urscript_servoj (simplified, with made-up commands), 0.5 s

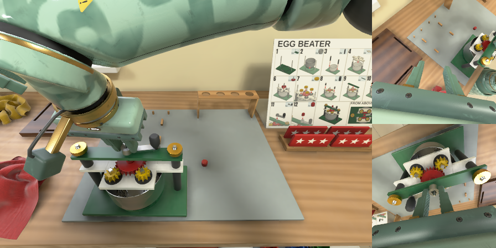R joints 137 -10 -100 92 -101 94 75, 415 117 1025, 29 -3 -96, 10 100 0, 21. L joints 136 72 -107 89 153 -93 -16, 540 368 1090, 29 -53 -80, -87 -48 0, 42. Torso joints 238. Base. Head 0 42. Camera 194 0 1279, 74 0 -67, 0 -100 0
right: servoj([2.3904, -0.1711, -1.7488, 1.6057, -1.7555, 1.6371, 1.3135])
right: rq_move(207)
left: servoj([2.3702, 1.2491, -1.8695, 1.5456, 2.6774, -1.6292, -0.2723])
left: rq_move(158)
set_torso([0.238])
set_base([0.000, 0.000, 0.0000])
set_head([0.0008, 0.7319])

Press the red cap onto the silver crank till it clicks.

right: servoj([2.3895, -0.1723, -1.7491, 1.6060, -1.7559, 1.6366, 1.3149])
right: rq_move(177)
set_base([0.000, 0.000, -0.0001])
